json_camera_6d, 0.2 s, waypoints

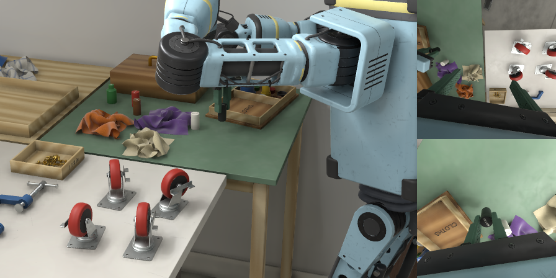R 40 -94 2020, -2 90 44, -72 30 -63, 23. L -40 -173 1694, -13 85 51, -51 38 -77, 110. Base. Camera 1748, 1 -90 -44
{"right": {"position": [0.040, -0.094, 2.020], "rotation": [0.699, 0.327, -0.636, -0.715, 0.296, -0.633], "gripper": 0.023}, "left": {"position": [-0.040, -0.173, 1.694], "rotation": [0.850, 0.359, -0.386, -0.511, 0.383, -0.769], "gripper": 0.110}, "base": [0.000, 0.000, 0.000]}

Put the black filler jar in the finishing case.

{"right": {"position": [0.055, -0.128, 2.024], "rotation": [0.680, 0.335, -0.652, -0.733, 0.288, -0.616], "gripper": 0.015}, "left": {"position": [-0.040, -0.173, 1.694], "rotation": [0.850, 0.358, -0.387, -0.511, 0.382, -0.770], "gripper": 0.110}, "base": [0.000, 0.000, 0.000]}
